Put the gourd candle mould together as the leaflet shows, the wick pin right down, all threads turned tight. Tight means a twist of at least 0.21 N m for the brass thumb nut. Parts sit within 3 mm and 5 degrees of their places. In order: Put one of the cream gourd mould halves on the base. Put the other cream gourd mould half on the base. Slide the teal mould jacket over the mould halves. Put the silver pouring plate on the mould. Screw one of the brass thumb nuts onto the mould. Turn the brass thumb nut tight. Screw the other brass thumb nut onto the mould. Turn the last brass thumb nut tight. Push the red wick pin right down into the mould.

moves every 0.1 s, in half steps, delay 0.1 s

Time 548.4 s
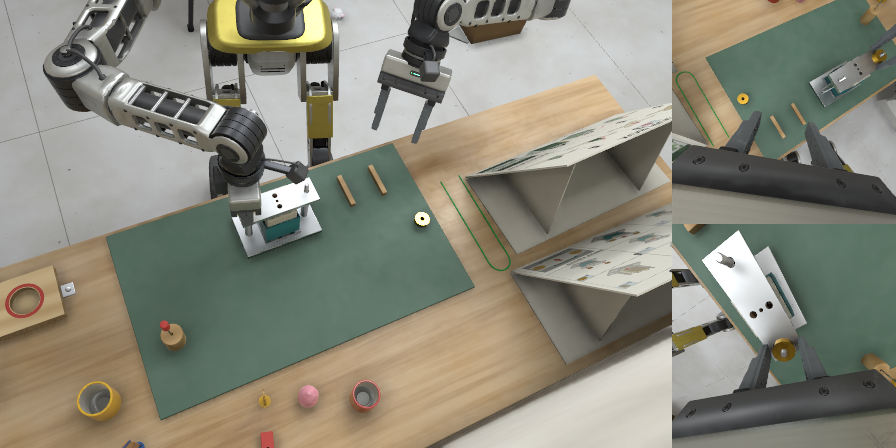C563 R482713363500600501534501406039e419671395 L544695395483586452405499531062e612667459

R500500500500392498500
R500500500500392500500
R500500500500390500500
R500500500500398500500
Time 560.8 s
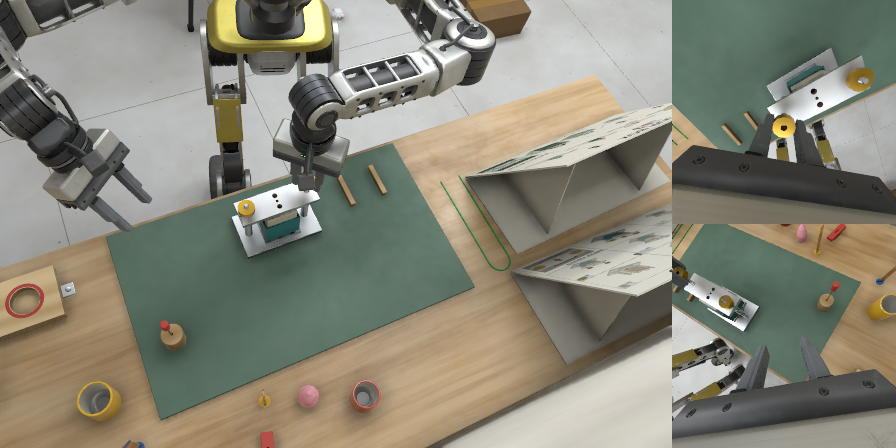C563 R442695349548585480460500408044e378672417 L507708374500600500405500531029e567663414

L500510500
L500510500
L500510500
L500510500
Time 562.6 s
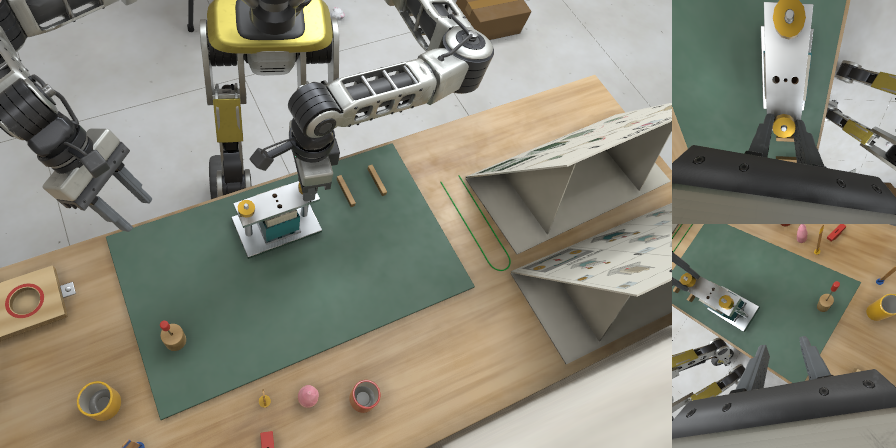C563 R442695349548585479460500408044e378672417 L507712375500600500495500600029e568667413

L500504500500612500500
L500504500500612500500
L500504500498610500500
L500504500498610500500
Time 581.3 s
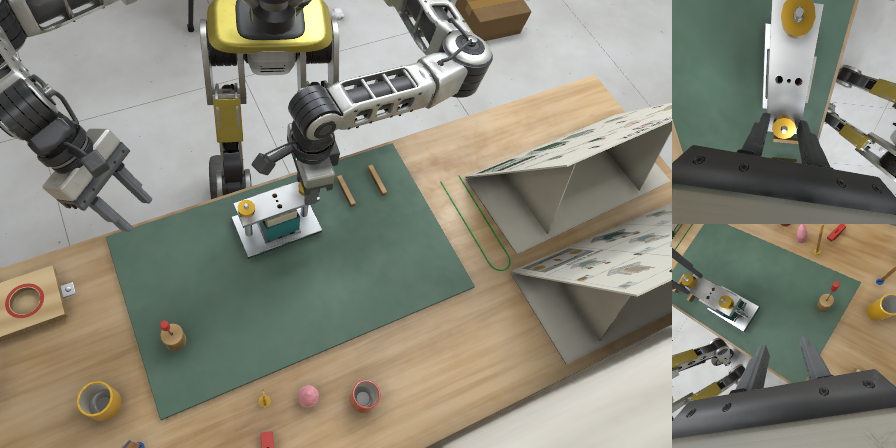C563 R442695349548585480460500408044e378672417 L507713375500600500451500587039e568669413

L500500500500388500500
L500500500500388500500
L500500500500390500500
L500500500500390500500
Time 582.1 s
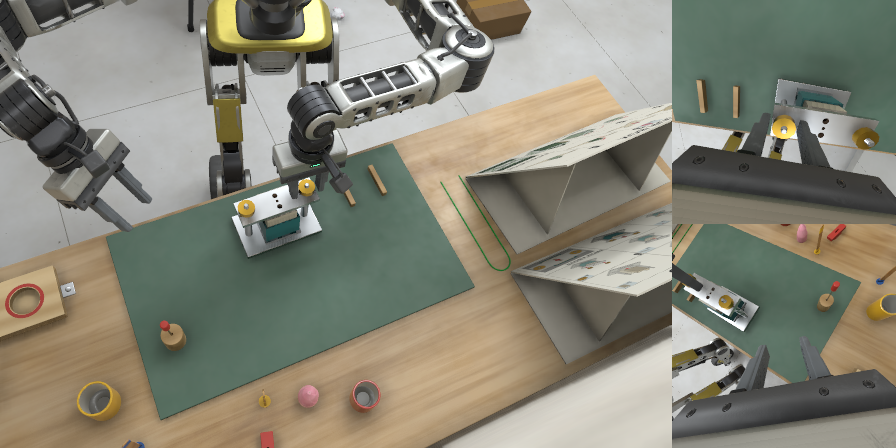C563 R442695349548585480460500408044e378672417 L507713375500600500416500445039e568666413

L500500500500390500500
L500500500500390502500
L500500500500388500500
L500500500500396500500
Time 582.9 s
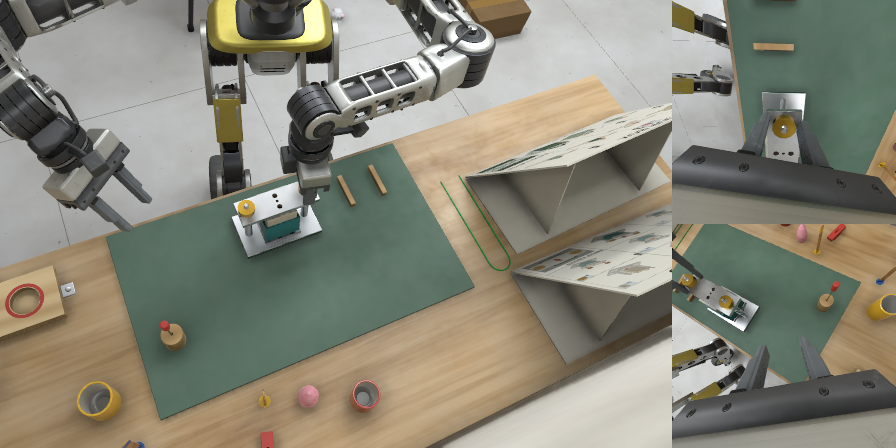C563 R442695349548585480460500408044e378672417 L507713375500600500522500403039e568664414

hold
hold
hold
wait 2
L500500500500546500500
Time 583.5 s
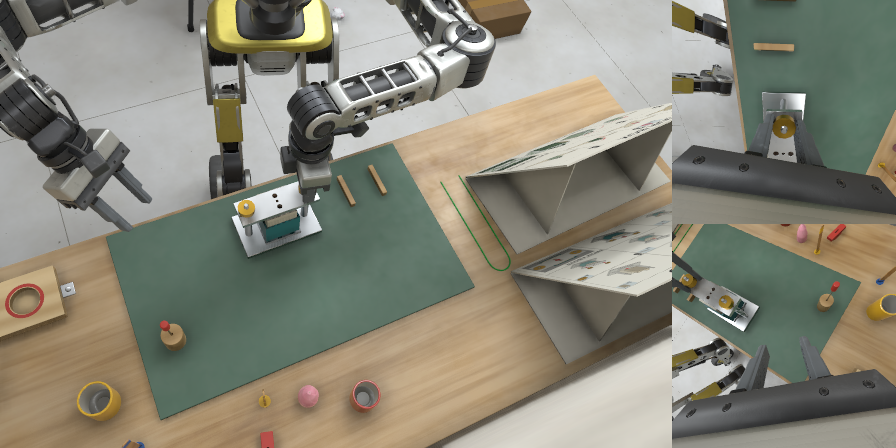C563 R442695349548585480460500408044e378672417 L507713375500600500523500403029e568664414

L500500500500590500500
L500500500500610500500
L500500500500612500500
L500500500500612500500
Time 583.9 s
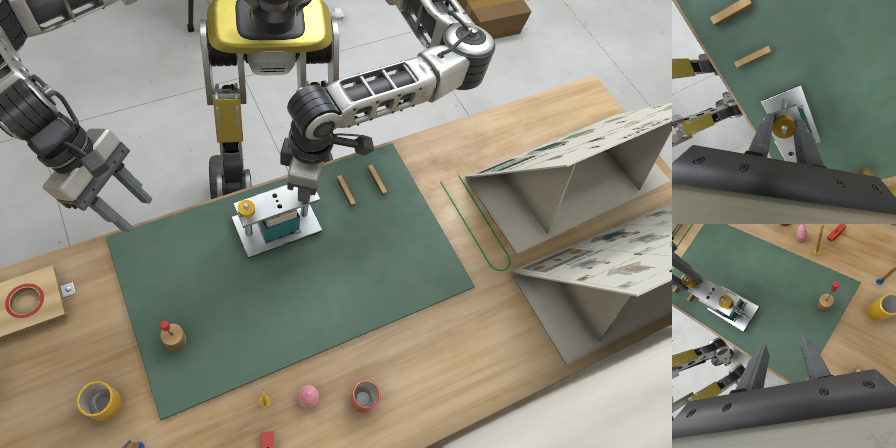C563 R442695349548585480460500408044e378672417 L507713375500600500461500408029e568666413

L500500500500610500500
L500500500500610500500
L500500500500612500500
L500500500500612500500
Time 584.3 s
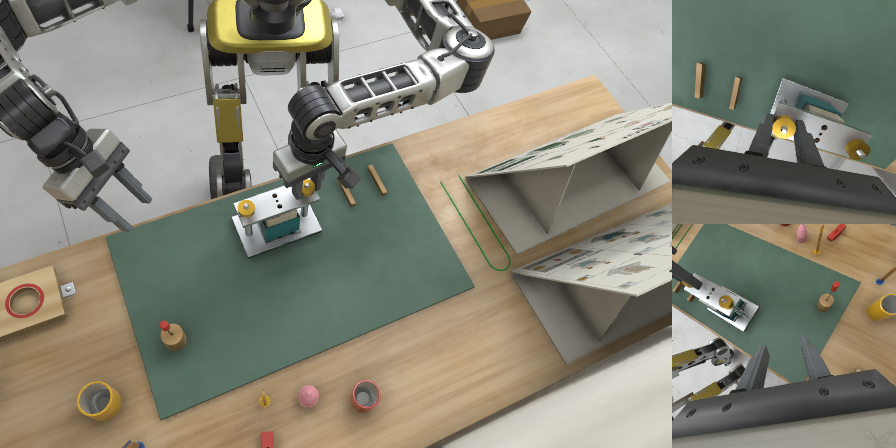C563 R442695349548585479460500408044e378672417 L507713375500600500406500465029e568667413

L500500500500612500500
L500500500498612500500
L500500500498612500500
L500500500500612500500
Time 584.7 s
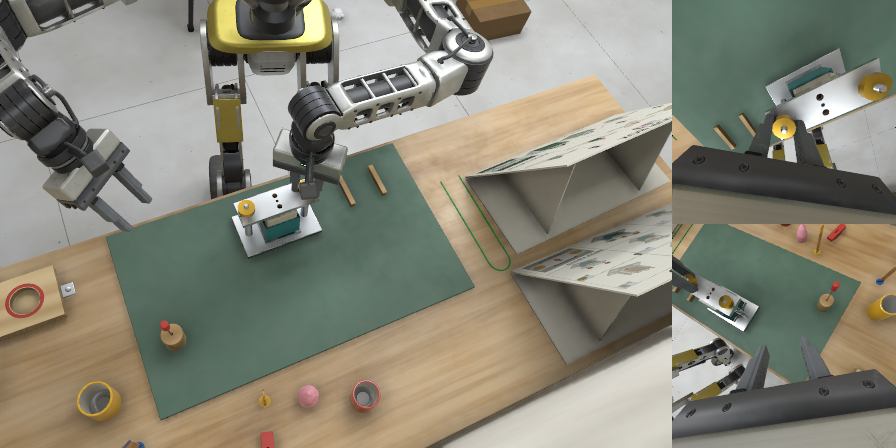C563 R442695349548585480460500408044e378672417 L507713375500600500411500545029e568668413

L500500500500612498500
L500500500498612500500
L500500500500612500500
L500500500500612500500
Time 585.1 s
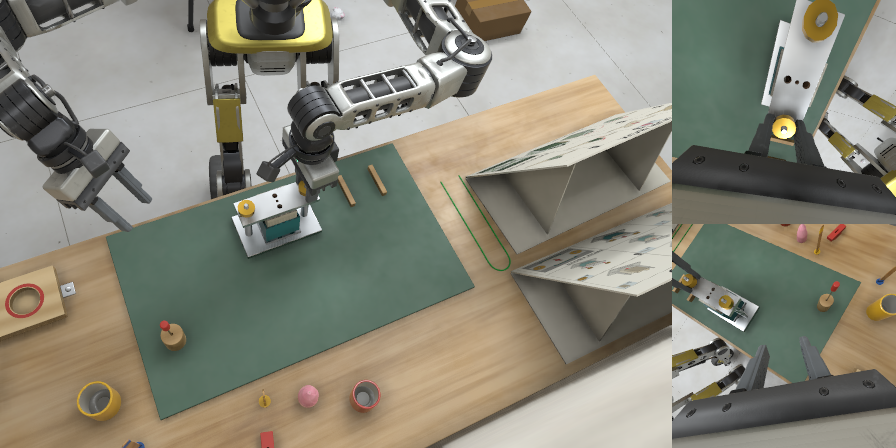C563 R442695349548585480460500408044e378672417 L507713375500600500472500596029e568669413

L500500500500610500500
L500500500500610500500
L500500500500612500500
L500500500500612500500
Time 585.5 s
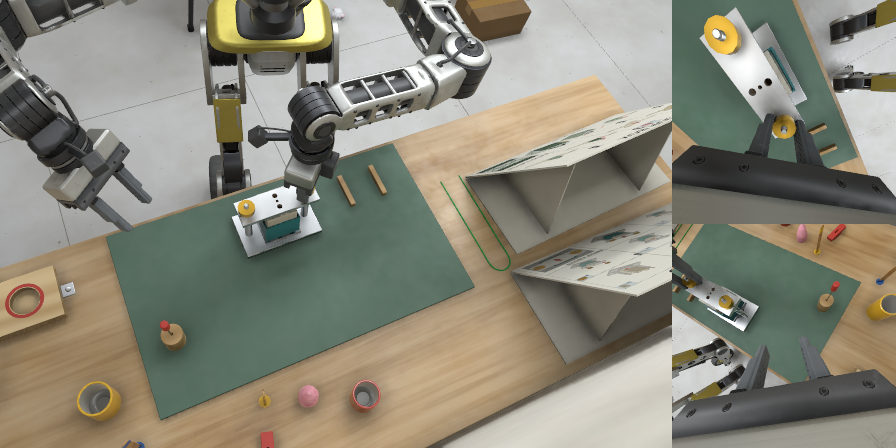C563 R442695349548585480460500408044e378672417 L507713375500600500551500586029e567670413

L500500500500612500500
L500500500500612500500
L500500500500612500500
L500500500500612500500
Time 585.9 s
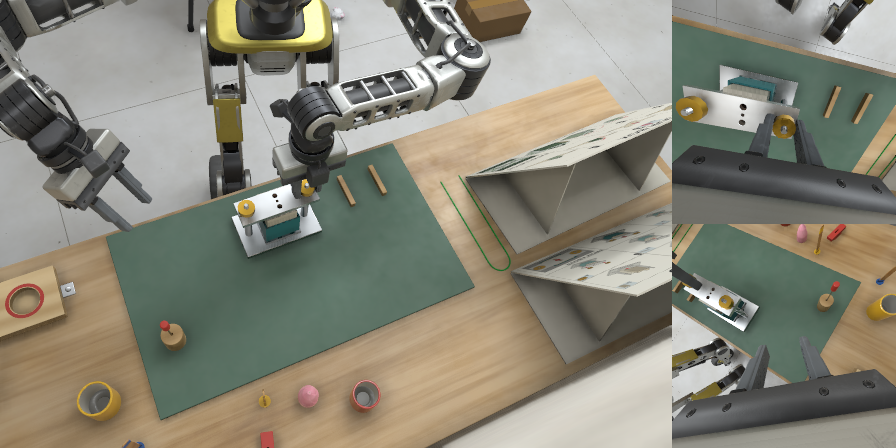C563 R442695349548585480460500408044e378672417 L507713375500600500598500521029e567671413

L500500500500612500500
L500500500500612500500
L500500500500604500500
L500500500500566500500
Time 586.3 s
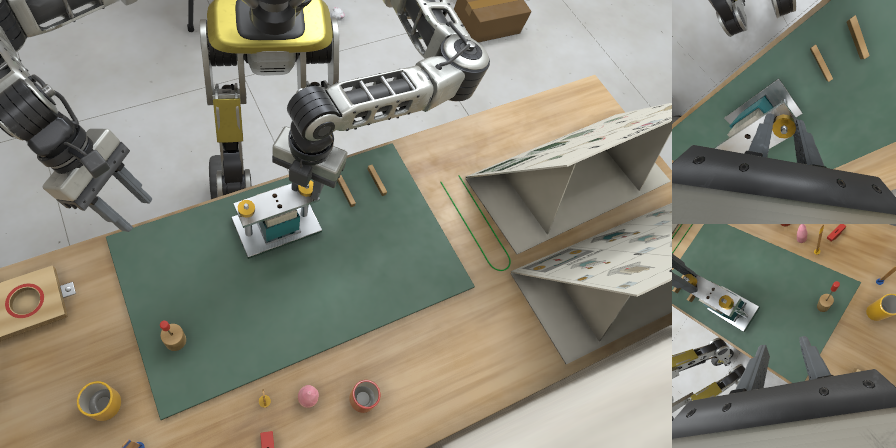C563 R442695349548585480460500408044e378672417 L507713375500600500582500443029e567671413

hold
hold
hold
L500500500500500500510
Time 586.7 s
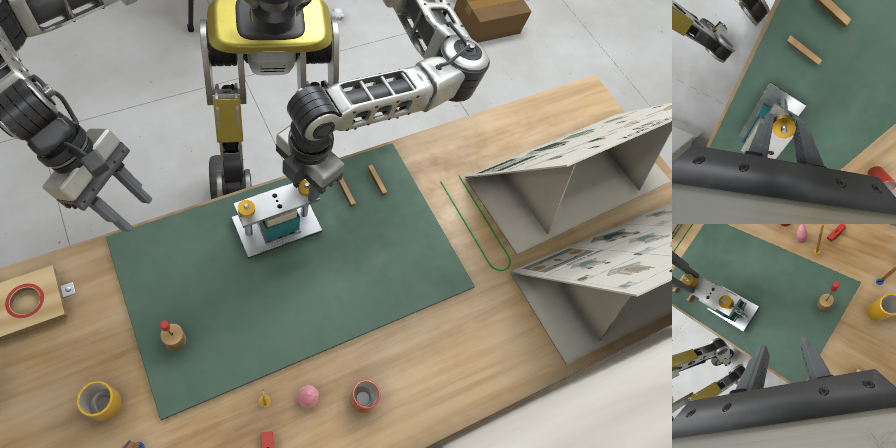C563 R442695349548585480460500408044e378672417 L507713375500600500570500428029e567671412

hold
hold
hold
L500500500500476500500
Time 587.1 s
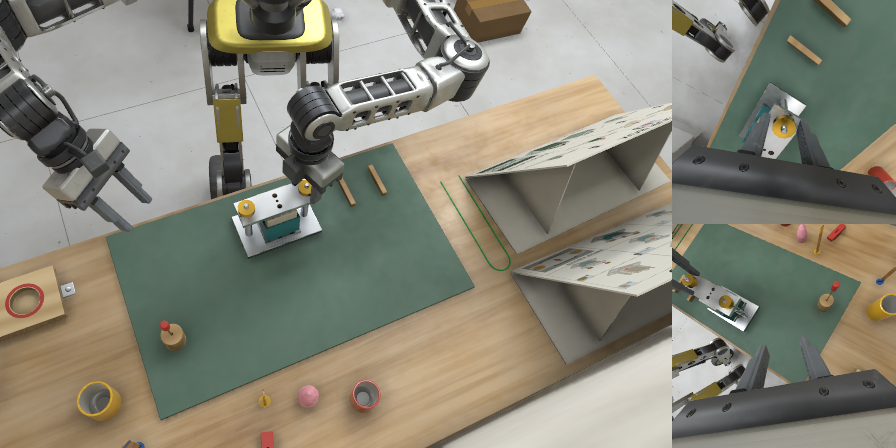C563 R442695349548585480460500408044e378672417 L507713375500600500570500428039e567671412

L500500500500432500500
L500500500500400500500
L500500500500390500500
L500500500500390500500
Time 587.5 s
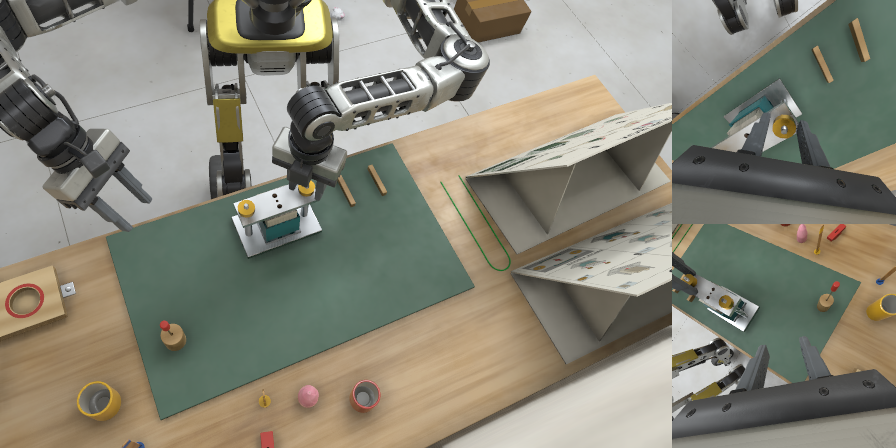C563 R442695349548585480460500408044e378672417 L507713375500600500599500483039e567671413

L500500500500390502500
L500500500500388502500
L500500500500388500500e504492502
L500500500500390500500
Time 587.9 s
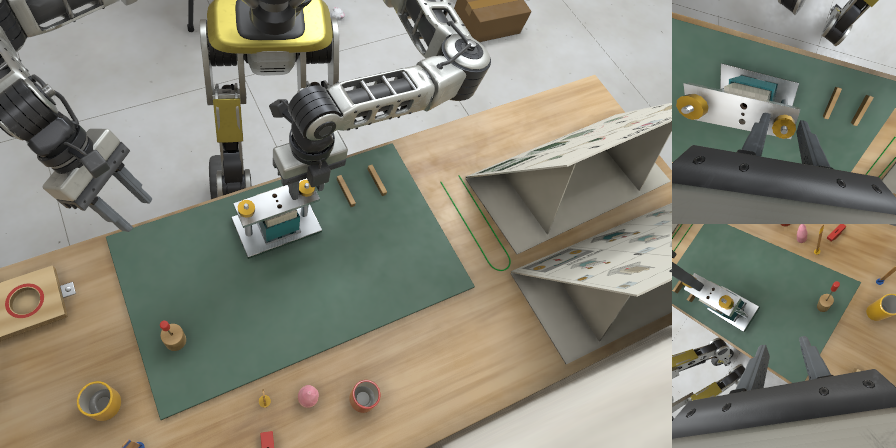C563 R442695349548585480460500408044e378672417 L507713375500600500580500560039e568670413

L500500500500390500500
L500502500502388500500
L500500500500388500500
L500500500500390500500
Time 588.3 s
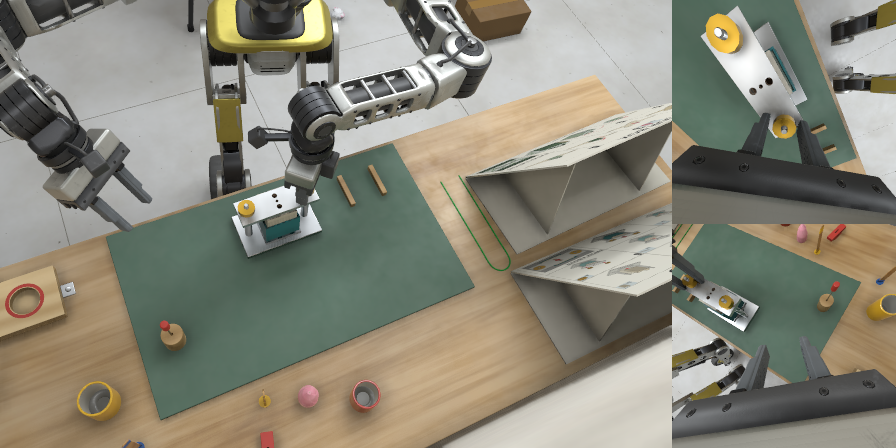C563 R442695349548585480460500408044e378672417 L507713375500600500511500599039e567669413

L500500500500390500500
L500500500500388500500
L498500500500388500500
L498500500500390502500
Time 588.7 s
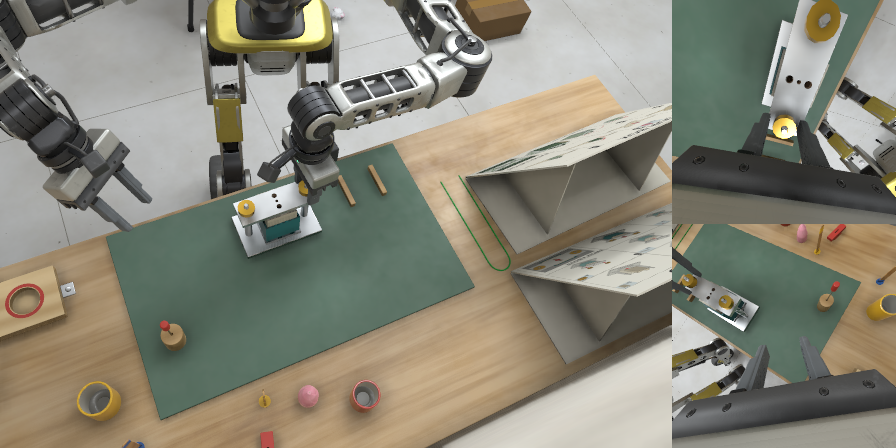C563 R442695349548585480460500408044e378672417 L507713375500600500435500576039e567669413

L500500500500390500500
L502500500500388500500
L500500500500388500500
L500500500500390500500
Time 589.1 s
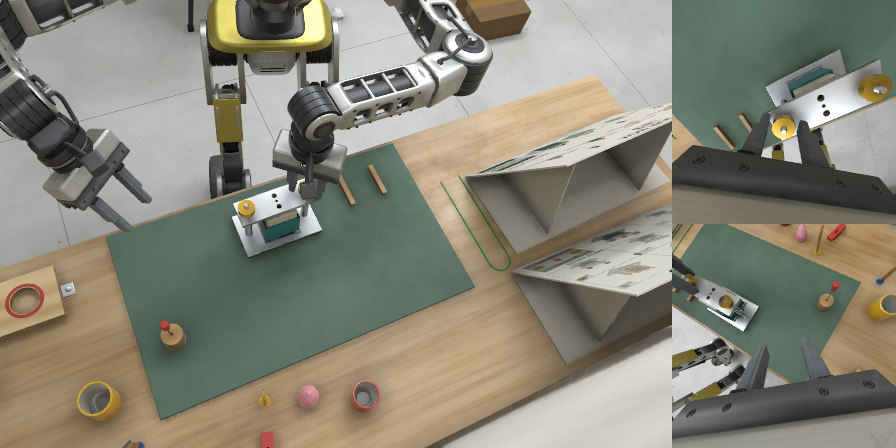C563 R442695349548585480460500408044e378672417 L507713375500600500400500504039e568668413

L500500500500390500500e502490502
L500500500500388500500
L500500500500388500500
L500500500500390500500
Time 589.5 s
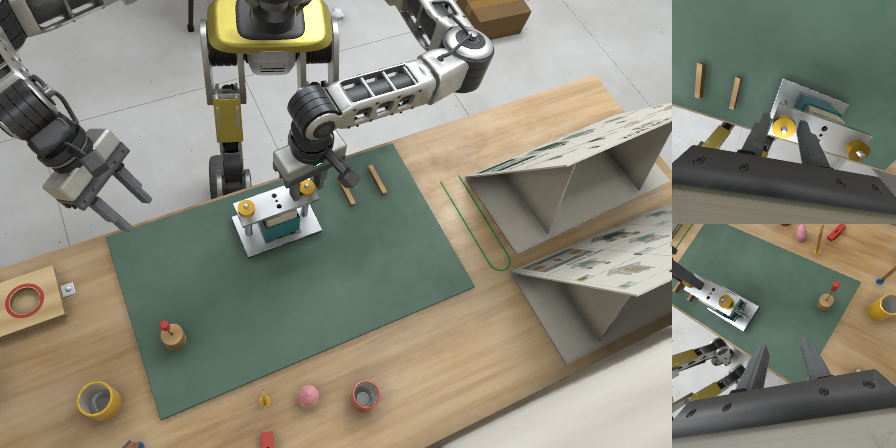C563 R442695349548585480460500408044e378672417 L507713375500600500428500430039e568666413

L500500500500390500500
L500500500500388502500
L500500500500388502500
L500500500502414500500
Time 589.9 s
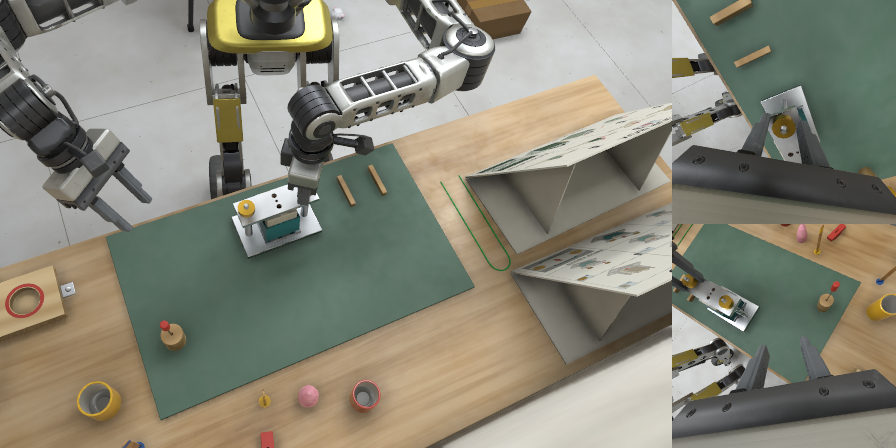C563 R442695349548585479460500408044e378672417 L507713375500600499502499400039e568665413

L498500500502458500500
L500500500500488500500
hold
L500500500500500500462
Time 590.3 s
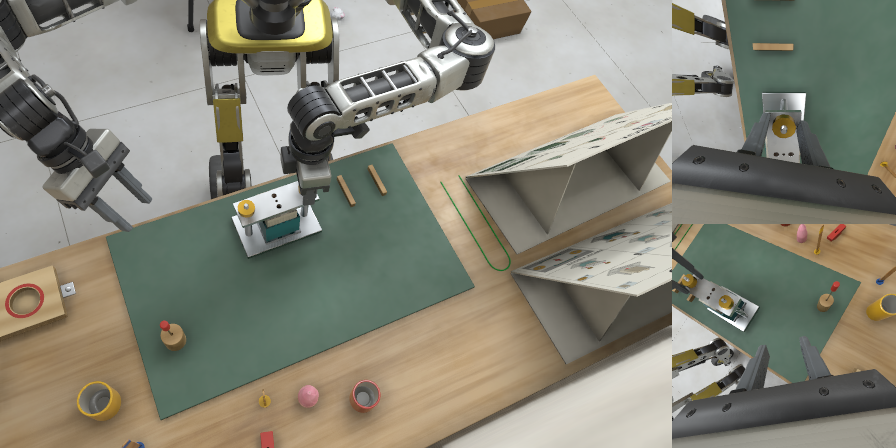C563 R442695349548585480460500408044e378672417 L507713375500600500521500402039e568665413

hold
hold
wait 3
L500500500500546500500
L500500500500590500500
